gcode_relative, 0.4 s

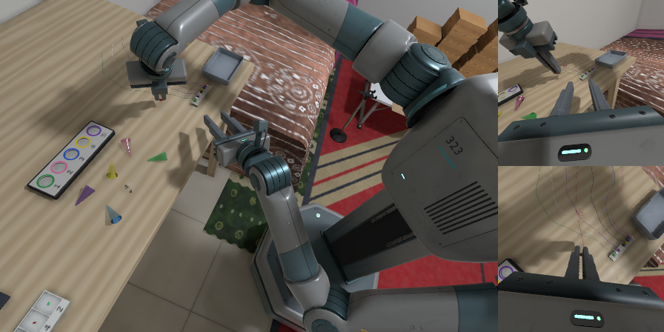R 573 -542 51, -7 -41 -91, -100 7 4, 7. L 453 -403 84, 13 -93 -34, -99 -14 0, 38. Camera 656 47 651, -35 -42 -84, -91 35 21

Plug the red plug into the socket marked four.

T1 G91 G1 X-16.8 Y-3.2 Z9.7 A15.5 B-0.8 C3.6 S7.6
T2 G91 G1 X22.0 Y-39.9 Z-13.6 A0.2 B0.2 C-0.1 S24.9
